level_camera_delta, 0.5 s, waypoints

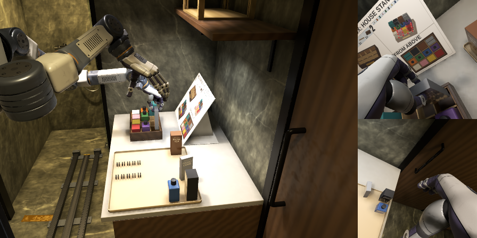R -97 326 785, 0 100 0, 100 0 -8, 96, tips 15 -12 123, 21 106 124, 4 106 125, -13 107 122, -28 104 102. L -111 605 1255, 0 100 1, -98 0 -19, 8, tips 16 -30 124, 16 -61 125, 7 -45 63, -10 -43 56, -22 -42 51. Base. Camera 772, 1 47 88, 100 -1 0

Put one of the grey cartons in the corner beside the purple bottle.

R500500500 L500508500500500500492t501490497i502510497m500501501r500501500l500500500
